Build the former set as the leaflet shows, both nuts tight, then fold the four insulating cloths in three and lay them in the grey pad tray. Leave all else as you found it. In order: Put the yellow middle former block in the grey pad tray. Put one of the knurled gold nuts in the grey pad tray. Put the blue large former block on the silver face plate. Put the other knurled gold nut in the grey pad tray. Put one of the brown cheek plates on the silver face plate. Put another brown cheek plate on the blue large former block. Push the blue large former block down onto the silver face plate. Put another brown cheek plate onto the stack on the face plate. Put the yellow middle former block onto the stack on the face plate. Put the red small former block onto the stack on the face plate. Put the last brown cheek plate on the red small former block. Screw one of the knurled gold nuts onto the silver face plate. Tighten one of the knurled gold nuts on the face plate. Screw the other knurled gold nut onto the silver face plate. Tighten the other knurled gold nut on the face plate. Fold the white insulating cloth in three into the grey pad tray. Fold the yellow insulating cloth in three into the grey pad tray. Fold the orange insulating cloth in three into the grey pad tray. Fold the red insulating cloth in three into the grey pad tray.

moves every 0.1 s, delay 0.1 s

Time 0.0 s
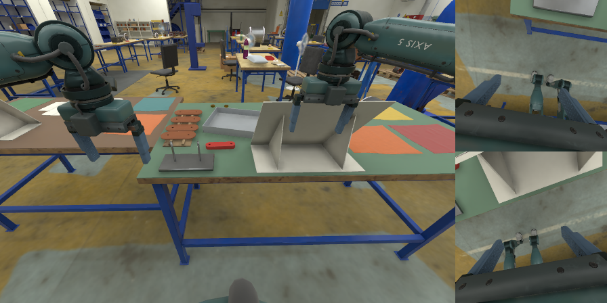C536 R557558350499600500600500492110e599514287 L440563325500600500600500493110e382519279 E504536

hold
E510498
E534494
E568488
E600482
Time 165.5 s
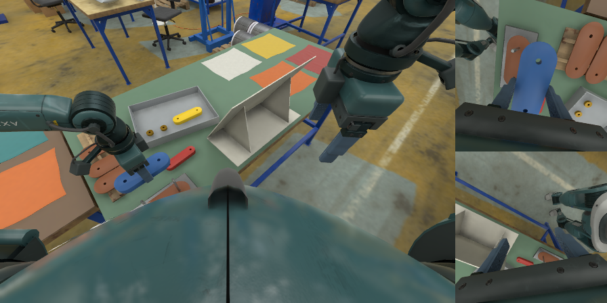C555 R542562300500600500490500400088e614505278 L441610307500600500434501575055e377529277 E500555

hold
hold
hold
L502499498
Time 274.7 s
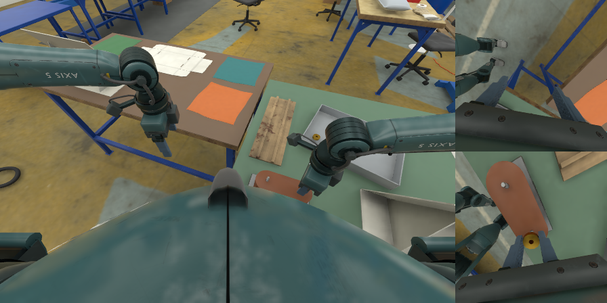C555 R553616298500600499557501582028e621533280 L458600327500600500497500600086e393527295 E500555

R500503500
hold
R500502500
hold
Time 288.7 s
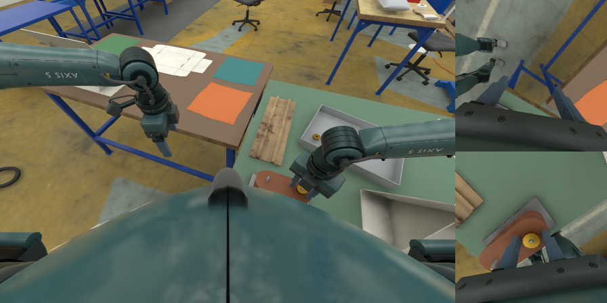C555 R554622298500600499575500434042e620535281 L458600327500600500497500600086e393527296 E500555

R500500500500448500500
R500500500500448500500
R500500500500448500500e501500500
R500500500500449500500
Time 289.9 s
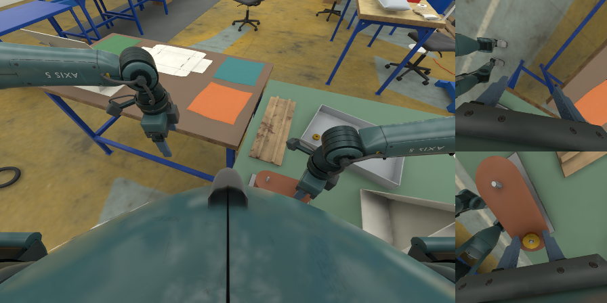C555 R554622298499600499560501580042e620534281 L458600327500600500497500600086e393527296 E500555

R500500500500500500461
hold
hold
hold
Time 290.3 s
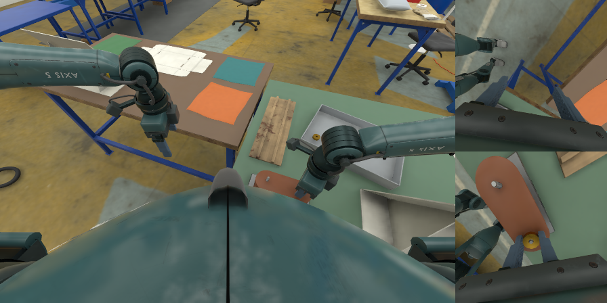C555 R554622298499600499560501580028e620534281 L458600327500600500497500600086e393527296 E500555

hold
R500501500
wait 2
R500501500500520500500
R500501500500539500500
R500501500500546500500
R500501500500546499500
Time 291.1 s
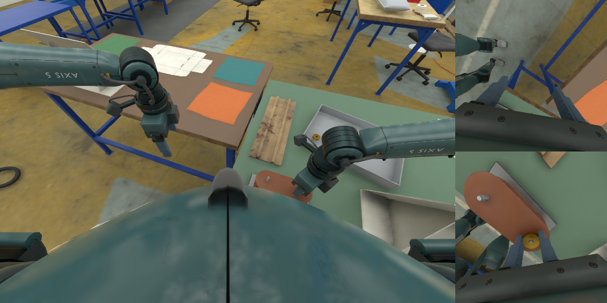C555 R554622298499600499585501552028e620535281 L458600327500600500497500600086e393527296 E500555

R500501500500547499500
R500501500500543500500e501505498
R500501500500527500500
hold
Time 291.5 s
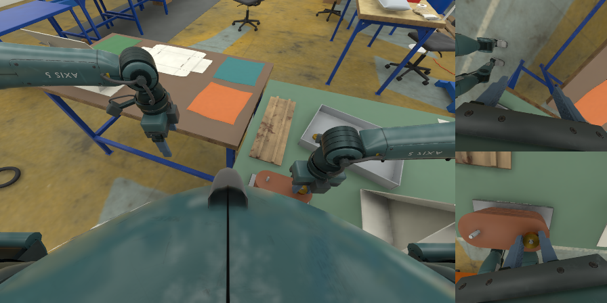C555 R554622298500600500600500496028e621538279 L458600327500600500497500600086e393527296 E500555

hold
hold
R500501500500520500500
R500501500499539500500
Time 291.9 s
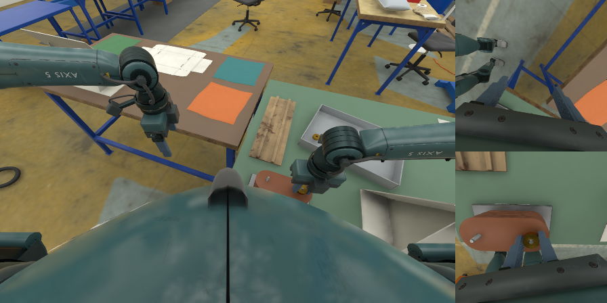C555 R554622298500600500599500483028e621538279 L458600327500600500497500600086e393527296 E500555

R500501500499545500500e499503500
R500501500500546500500
R500501500500546499500
R500501500500543499500
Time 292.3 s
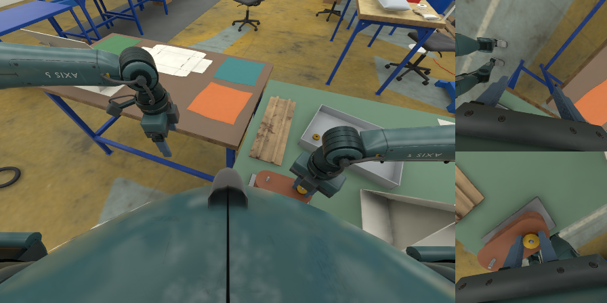C555 R554622298499600500566500425028e622540278 L458600327500600500497500600086e393527296 E500555

R500500500500526500500
R500500500500509500500
hold
hold
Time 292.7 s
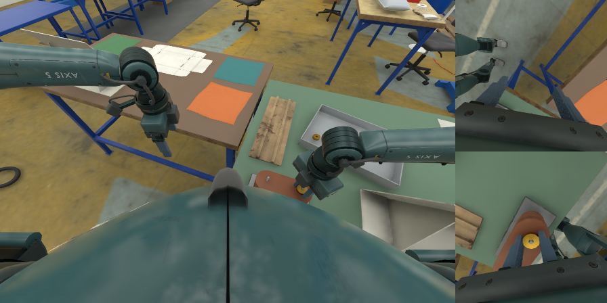C555 R554622298500600500538500408028e622542278 L458600327500600500497500600086e393527296 E500555

R500500500500519500500
R500500500499539500500e500503499
R500500500500545500500
R500500500500546500500
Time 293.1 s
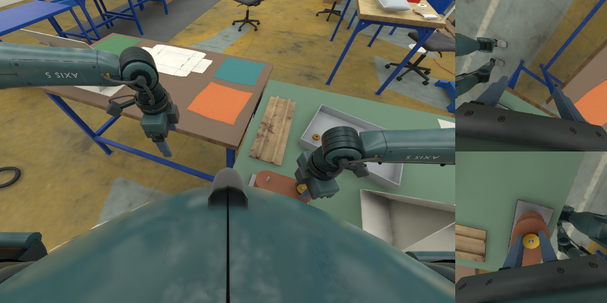C555 R554622298500600500502500400028e622543277 L458600327500600500497500600086e393527296 E500555

R500500500500545500500e500503499
R500500500500543500500
R500500501500527500500
hold
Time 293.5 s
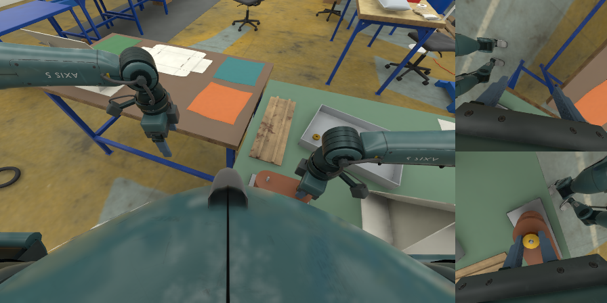C555 R554622298500600500442500419028e623544276 L458600327500600500497500600086e393527296 E500555

R500500501500501500500
hold
R500500501500503500500
R500500501500519500500
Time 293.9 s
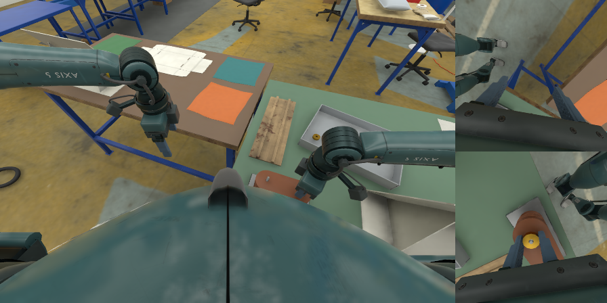C555 R554622298500600500439500421028e623544276 L458600327500600500497500600086e393527296 E500555

R500500501500537500500
R500500501500544500500
R500500501500545500500e499502500
R500500501500546500500
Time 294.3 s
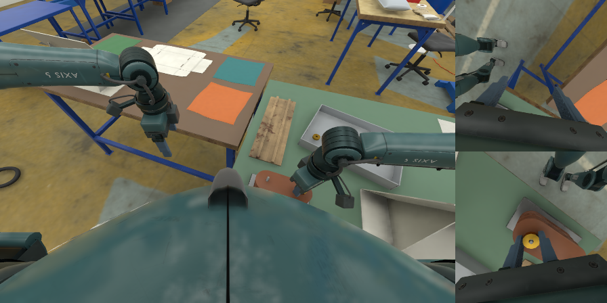C555 R554622298500600500407499463028e623546276 L458600327500600500497500600086e393527296 E500555

R500500501500543500500
R500500501500526500500
R500500501500510500500
hold
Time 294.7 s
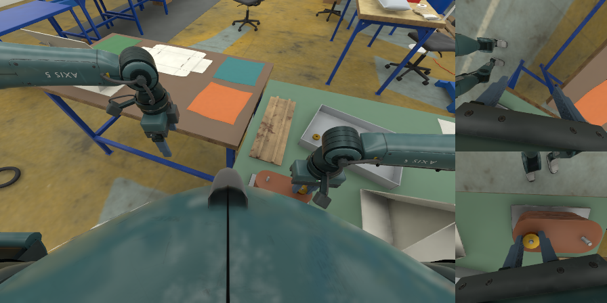C555 R554622298500600499401500512028e623547275 L458600327500600500497500600086e393527296 E500555

hold
hold
Re499489505
Re497482509
Re497481509
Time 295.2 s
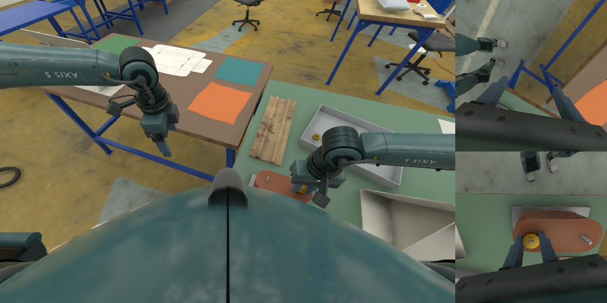C555 R554622298500600500401500513028e623546276 L458600327500600500497500600086e393527296 E500555

Re495483509
Re494481510
Re493479510 Le500500500
R499500500e492478511
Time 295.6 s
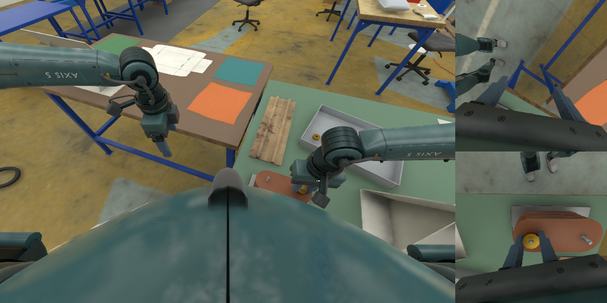C555 R554622298500600500401500513028e621538280 L458600327500600500497500600086e393527296 E500555

Re492480510
hold
hold
hold
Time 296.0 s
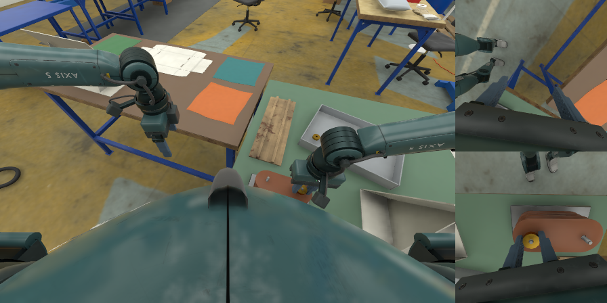C555 R554622298500600500401500513028e618530283 L458600327500600500497500600086e393527296 E500555

hold
R500501500e502504498
Re502504498
hold
hold
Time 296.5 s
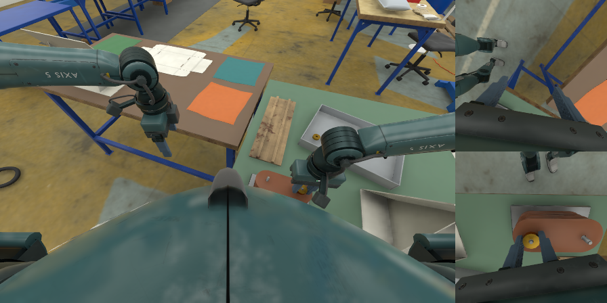C555 R554622298500600500401500513028e619531283 L458600327500600500497500600086e393527296 E500555

R500501500500513500500e506512494
R500501501500527500500
R500501501500532500500
R500501501500530500500
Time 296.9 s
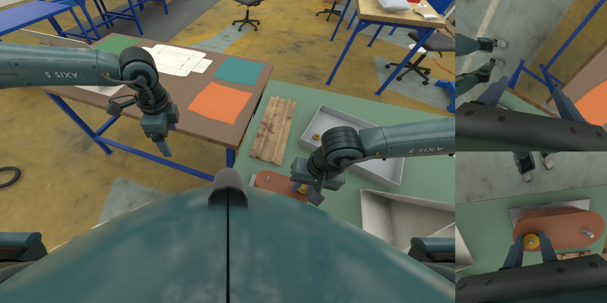C555 R554622298500600500405500532028e620535281 L458600327500600500497500600086e393527296 E500555

R500501500500518500500
R500501500500507500500
hold
hold
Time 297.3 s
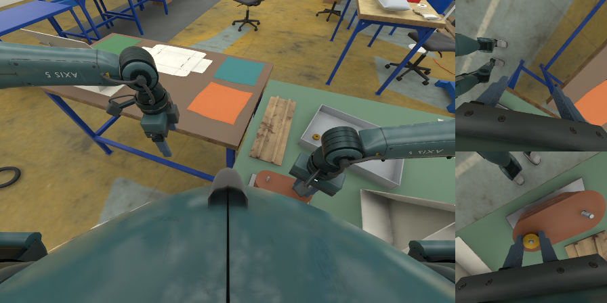C555 R554622298500600500418500558028e621536280 L458600327500600500497500600086e393527296 E500555

R500501501500513500500
R500501501500527500500
R500501500500531500500e501502499
R500501500500530500500
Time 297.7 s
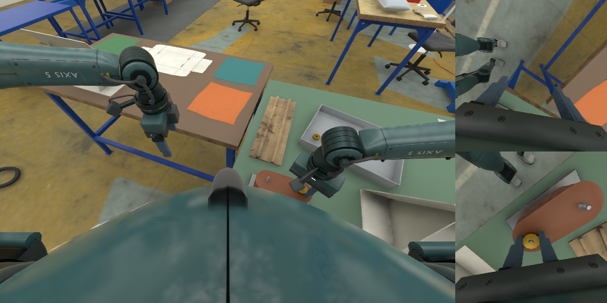C555 R554622298500600500432500573028e621537280 L458600327500600500497500600086e393527296 E500555

R500501500499519500500
hold
R500500500500501500500
hold
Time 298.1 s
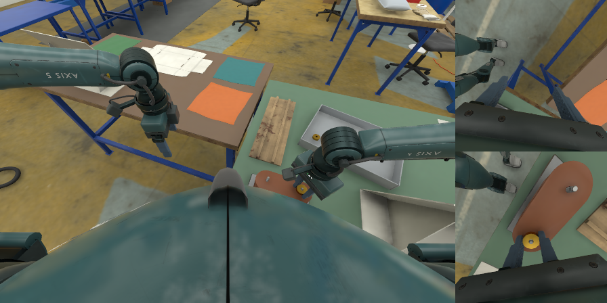C555 R554622298500600500455500589028e621538280 L458600327500600500497500600086e393527296 E500555

hold
R500500500500500500514
hold
hold
hold
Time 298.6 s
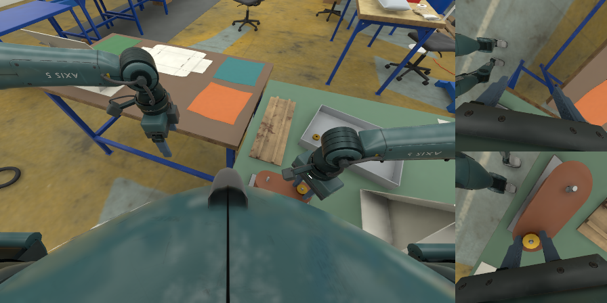C555 R554622298500600500455500589038e621538280 L458600327500600500497500600086e393527296 E500555

hold
hold
Re497494504
Re495486507 Le500502500
Re493480509
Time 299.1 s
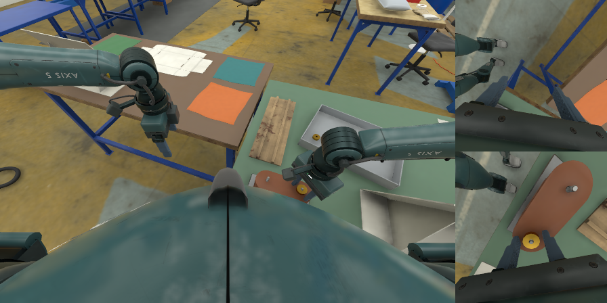C555 R554622298500600500455500589042e621537280 L458600327500600500497500600086e393527296 E500555

R499500500e489478512
Re490477511
Re488477511
Re486476511
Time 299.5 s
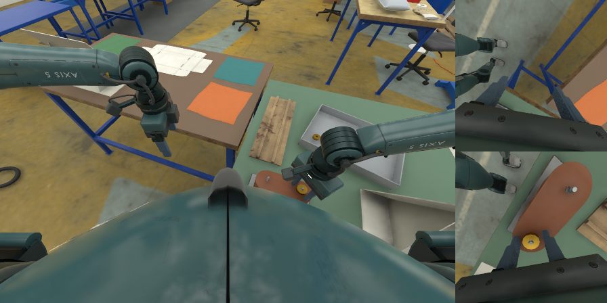C555 R554622298500600500455500589042e617528285 L458600327500600500497500600086e393527295 E500555

hold
Re497495502
hold
hold
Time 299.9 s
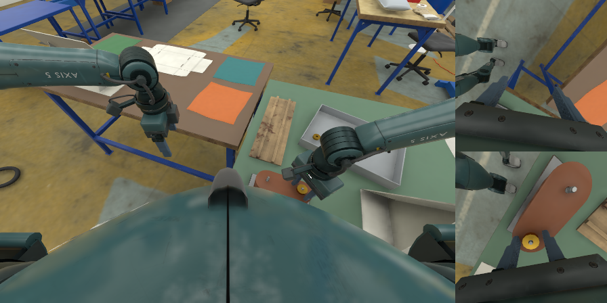C555 R554622298500600500456500590042e613521288 L458600327500600500497500600086e393527295 E500555

hold
hold
R499500500500496500500e504506498
R499500500500478500500e511516493
R500500500500459500500e517527487
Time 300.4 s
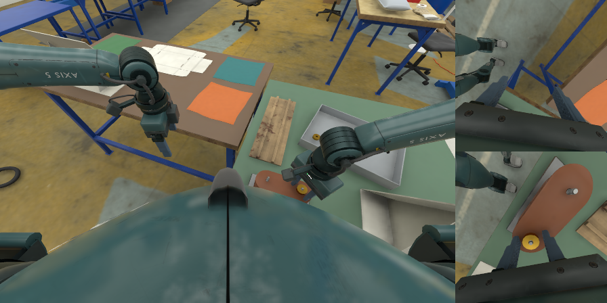C555 R553622298500600500453500588042e613522287 L458600327500600500497500600086e393527295 E500555

R501500500500451500500e517529485
R501500500500449500500e513527486 Le500500500
R500500501501449500500e507518492
R500500501501448500500
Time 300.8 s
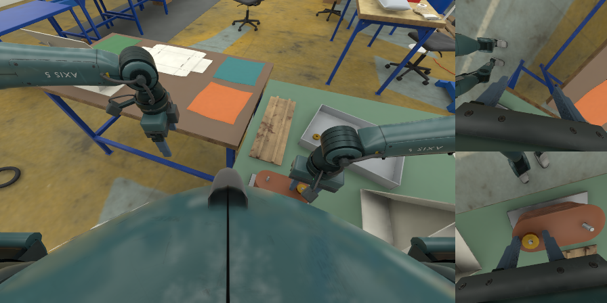C555 R553622298500600499404500529042e619534282 L458600327500600500497500600086e393527295 E500555

R500500500500448500500
R500500500500448500500e501501500
R500500500500449501500
R500500499500449501500
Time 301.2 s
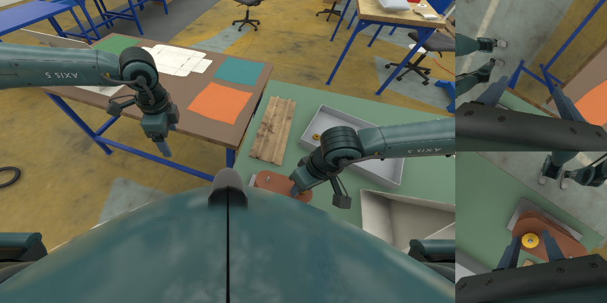C555 R553622298500600500412500453042e620535281 L458600327500600500497500600086e393527295 E500555

R500500500500449500500
R500500500500449500500e500502500
R500500500500449500500
R500500500500449500500
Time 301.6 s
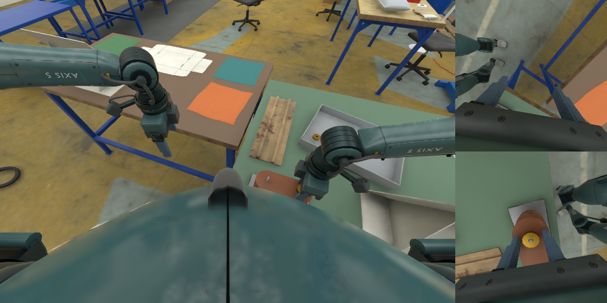C555 R554622298500600499471499404042e620535281 L458600327500600500497500600086e393527295 E500555

R500500500501449500500e502501499
R500500500500448501500
R500500500500449500500
R500500500500449500500e500498501
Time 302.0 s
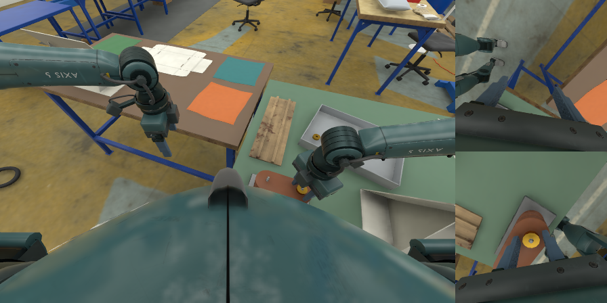C555 R553622298499600499547500412042e620535281 L458600327500600500497500600086e393527296 E500555

R500500500500448500500e501503499
R500500500500448500500
R500500500500449500500
R500500500500449500500e501501500
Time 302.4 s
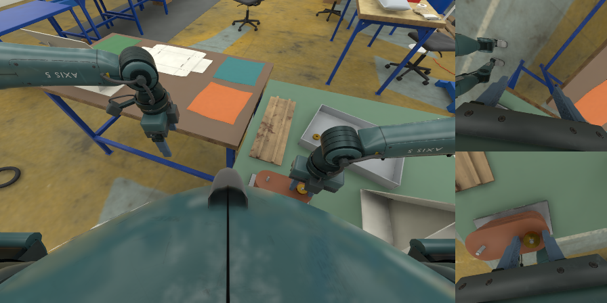C555 R553622298500600499592500461042e620535281 L458600327500600500497500600086e393527295 E500555

R500500500500449500500
R500500500500448501500
R500500500500449501500
R500500500501453500500
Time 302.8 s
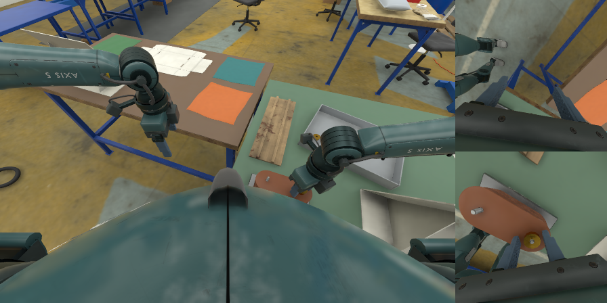C555 R553622298499600499589501546042e620535281 L458600327500600500497500600086e393527295 E500555

R500500500501470500500
R500500500500489500500
hold
hold
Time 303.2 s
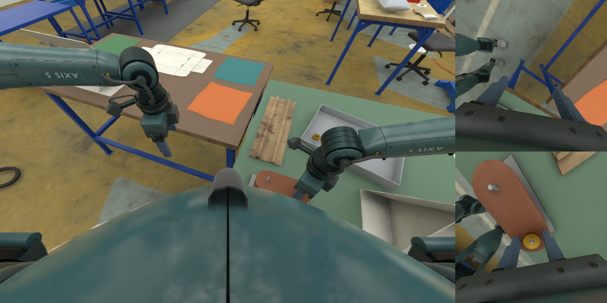C555 R553622298499600500566501575042e620534282 L458600327500600500497500600086e393527296 E500555

R500500500500501500460
R500500500500501500460
R500500500500500500460
R500500500500500500467
hold
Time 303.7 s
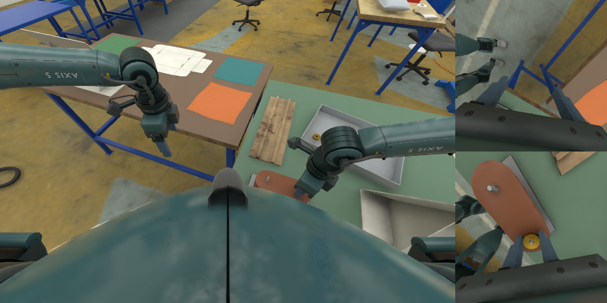C555 R553622298500600500566501575029e620534282 L458600327500600500497500600086e393527295 E500555

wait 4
R500501499
hold
hold
R500501499499519500500e499500501
R500501499499539500500
R500501499500545500500
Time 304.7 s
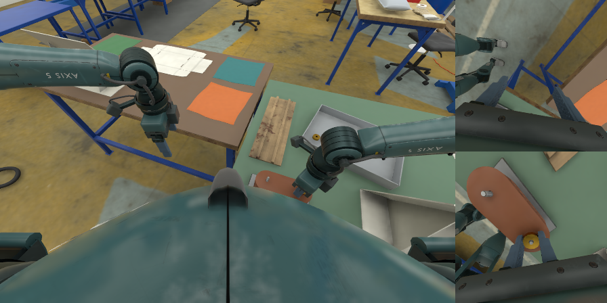C555 R554622298500600500580501560027e620534282 L458600327500600500497500600086e393527295 E500555

R500501499500542500500
R499501499499526500500
R499501499499509500500
hold
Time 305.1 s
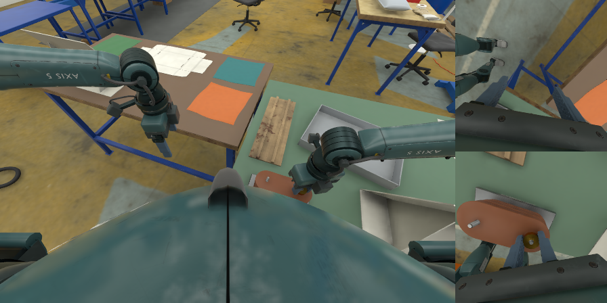C555 R554622299500600500599500516027e620537280 L458601327500600500497500600086e393527296 E500555

hold
R499501499500507500500
R499501499500513500500
R499501499499514500500e499499502
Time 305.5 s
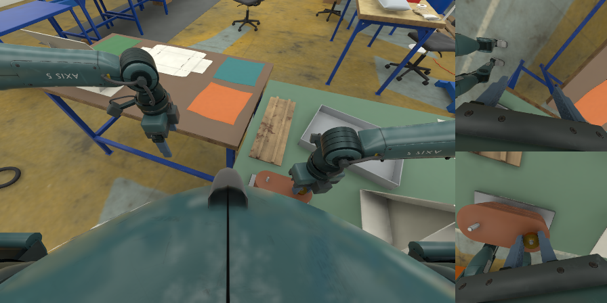C555 R554622299500600500600500508027e620537280 L458601327500600500497500600086e393527296 E500555

R499501499499515500500
R499501499500515500500
R499501499500514500500
R499501499500509500500
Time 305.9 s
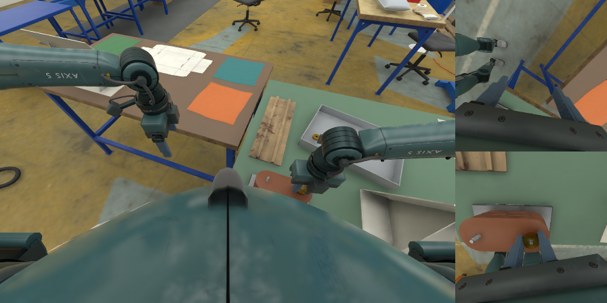C555 R554622299500600500599500488027e621537280 L458600327500600500497500600086e393527295 E500555

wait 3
R499501500
hold
hold
R499501500500518500500
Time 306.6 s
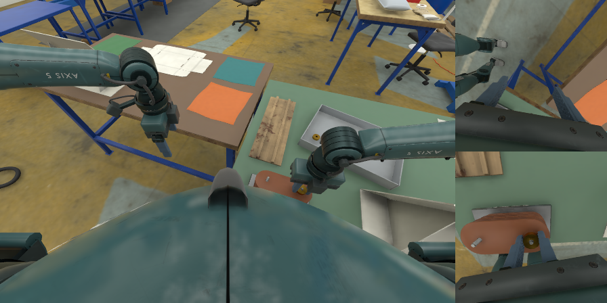C555 R554622299500600500598500480027e621537280 L458600327500600500497500600086e393527296 E500555

R499501500499536500500
R499501500499542500500
R499501500500539500500e501503499
R499501500500524500500
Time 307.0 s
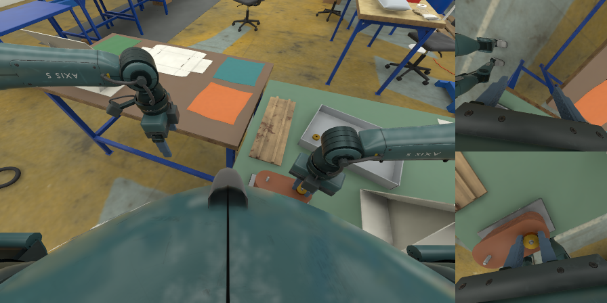C555 R554622299500600500576500435027e621539279 L458600327500600500497500600086e393527296 E500555

R499501500500508500500
hold
hold
R499501500500518500500
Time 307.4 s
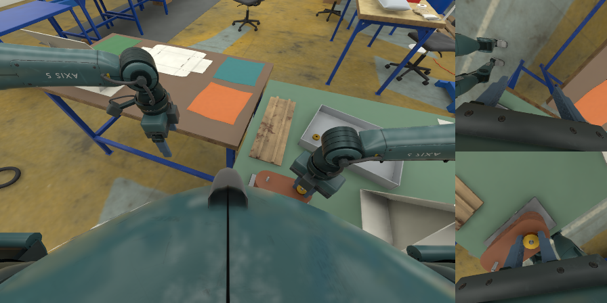C555 R554622298500600500566500425027e621539279 L458600327500600500497500600086e393527296 E500555

R499501500500536500500
R499501500500542500500
R499501501500539500500e500503500
R499501501500524500500
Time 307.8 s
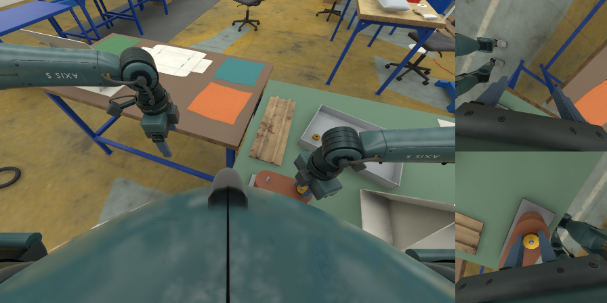C555 R554622298500600500522500403027e622541278 L458600327500600500497500600086e393527296 E500555

R498501501500509500500
hold
hold
R499501501500517500500
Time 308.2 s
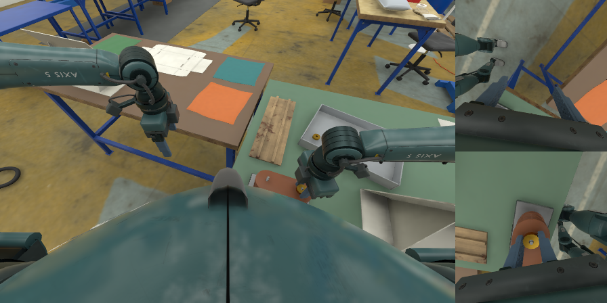C555 R554622298500600500507500400027e622541278 L458600327500600500497500600086e393527296 E500555

R499501501500535500500
R499501501500542500500
R499501501500539500500e500502500
R499501502500525500500
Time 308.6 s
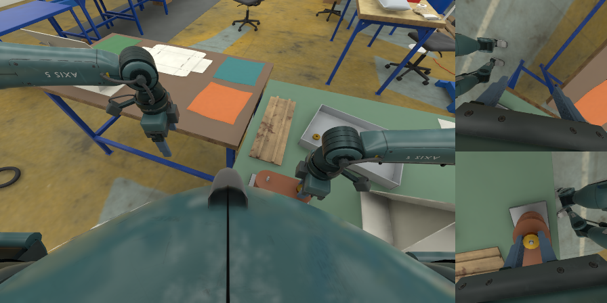C555 R554622298500600500460500409027e622543277 L458600327500600500497500600086e393527296 E500555

hold
R499501502500502500500
hold
hold
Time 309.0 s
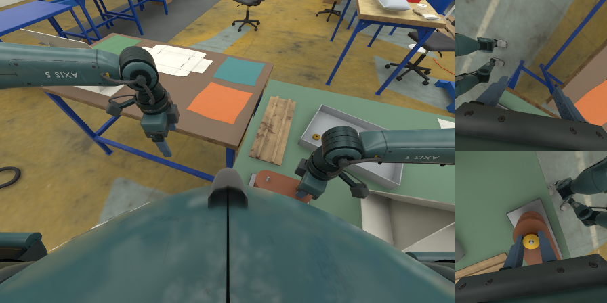C555 R554622298500600499446499416027e622543277 L458600327500600500497500600086e393527296 E500555

R499501502500517500500
R499501502500535500500
R499501502500542500500
R499501502500540500500
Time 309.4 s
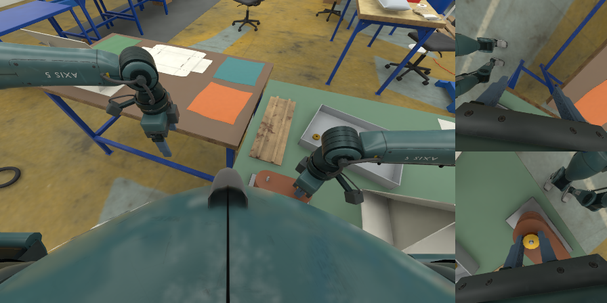C555 R554622298500600499421499439027e622544277 L458600327500600500497500600086e393527296 E500555

R499501502500524500500
R499500502501509500500
hold
hold
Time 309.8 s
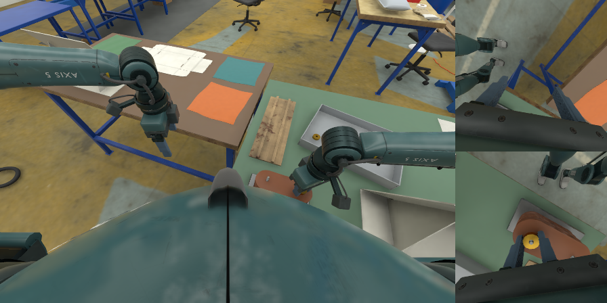C555 R554622298500600499406500465027e623545276 L458600327500600500497500600086e393527296 E500555

R499500502500517500500e500499501
R499500502500535500500
R500500502501542500500
R500500502501540500500
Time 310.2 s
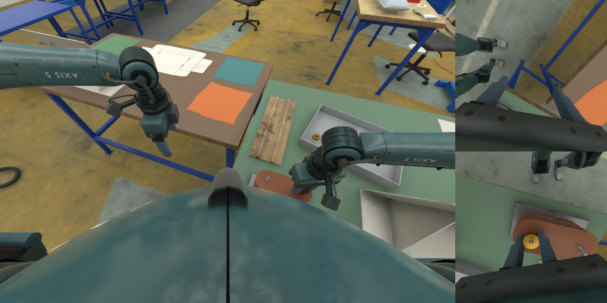C555 R554622298500600499400500499027e623546276 L458600327500600500497500600086e393527296 E500555

R500500502500524500500
hold
hold
Re499497502
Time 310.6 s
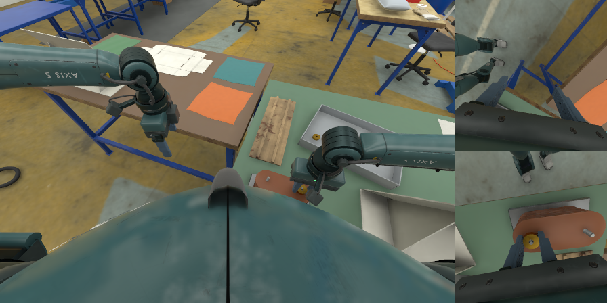C555 R554622298499600499404500528027e623547275 L458600327500600500497500600086e393527296 E500555

Re497490506
Re497482509
R500500502e495482510
Re494482510
